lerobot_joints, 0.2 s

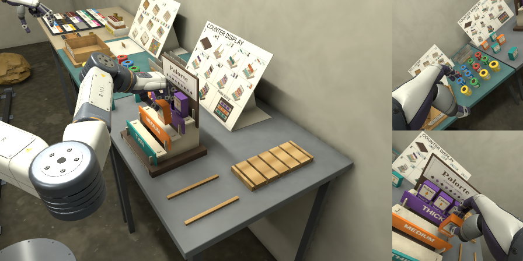R joints 82 74 -77 130 39 -72 71, 542 -303 201, 34 -5 -94, 93 -14 34, 20, tips 15 28 124, 24 64 125, 6 63 125, -10 42 56, -22 42 51. L joints 101 92 -79 114 97 -63 2, 482 395 273, 16 -7 -98, -91 37 -18, 76, tips 15 -1 125, 24 -92 125, 6 -92 125, -10 -40 66, -21 -39 59. Torso joints 647. Base. Camera 91 -929 664, 55 59 -59, 73 -68 0
{"right_j1.pos": 82.5, "right_j2.pos": 73.8, "right_j3.pos": -77.4, "right_j4.pos": 130.0, "right_j5.pos": 39.1, "right_j6.pos": -72.1, "right_j7.pos": 71.0, "right_grip.pos": 21, "right_thumb_x.pos": 15.2, "right_thumb_y.pos": 28.3, "right_thumb_z.pos": 124.3, "right_index_x.pos": 24.0, "right_index_y.pos": 63.9, "right_index_z.pos": 125.4, "right_middle_x.pos": 6.3, "right_middle_y.pos": 63.4, "right_middle_z.pos": 125.4, "right_ring_x.pos": -10.0, "right_ring_y.pos": 42.4, "right_ring_z.pos": 56.1, "right_little_x.pos": -21.8, "right_little_y.pos": 41.6, "right_little_z.pos": 50.9, "left_j1.pos": 100.9, "left_j2.pos": 91.6, "left_j3.pos": -78.9, "left_j4.pos": 114.2, "left_j5.pos": 97.3, "left_j6.pos": -62.9, "left_j7.pos": 2.5, "left_grip.pos": 79, "left_thumb_x.pos": 15.0, "left_thumb_y.pos": -1.2, "left_thumb_z.pos": 124.6, "left_index_x.pos": 23.8, "left_index_y.pos": -92.4, "left_index_z.pos": 125.3, "left_middle_x.pos": 6.0, "left_middle_y.pos": -92.5, "left_middle_z.pos": 124.9, "left_ring_x.pos": -10.1, "left_ring_y.pos": -40.3, "left_ring_z.pos": 65.9, "left_little_x.pos": -21.4, "left_little_y.pos": -39.3, "left_little_z.pos": 59.2, "t1.pos": 647.1, "forward.pos": 0.0, "left.pos": 0.0, "turn_left.pos": 0.0}

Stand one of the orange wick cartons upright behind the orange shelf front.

{"right_j1.pos": 80.6, "right_j2.pos": 74.0, "right_j3.pos": -78.1, "right_j4.pos": 129.6, "right_j5.pos": 36.7, "right_j6.pos": -70.5, "right_j7.pos": 72.0, "right_grip.pos": 6, "right_thumb_x.pos": 15.9, "right_thumb_y.pos": 40.9, "right_thumb_z.pos": 121.0, "right_index_x.pos": 23.4, "right_index_y.pos": 59.0, "right_index_z.pos": 124.2, "right_middle_x.pos": 5.5, "right_middle_y.pos": 57.2, "right_middle_z.pos": 123.3, "right_ring_x.pos": -10.0, "right_ring_y.pos": 43.0, "right_ring_z.pos": 56.0, "right_little_x.pos": -21.4, "right_little_y.pos": 41.6, "right_little_z.pos": 50.8, "left_j1.pos": 100.9, "left_j2.pos": 91.7, "left_j3.pos": -78.9, "left_j4.pos": 114.3, "left_j5.pos": 97.4, "left_j6.pos": -62.9, "left_j7.pos": 2.5, "left_grip.pos": 79, "left_thumb_x.pos": 15.1, "left_thumb_y.pos": -1.4, "left_thumb_z.pos": 123.8, "left_index_x.pos": 23.8, "left_index_y.pos": -92.6, "left_index_z.pos": 125.3, "left_middle_x.pos": 6.0, "left_middle_y.pos": -92.6, "left_middle_z.pos": 124.9, "left_ring_x.pos": -10.1, "left_ring_y.pos": -40.2, "left_ring_z.pos": 65.7, "left_little_x.pos": -21.2, "left_little_y.pos": -39.1, "left_little_z.pos": 58.9, "t1.pos": 647.7, "forward.pos": 0.0, "left.pos": -0.1, "turn_left.pos": 0.0}
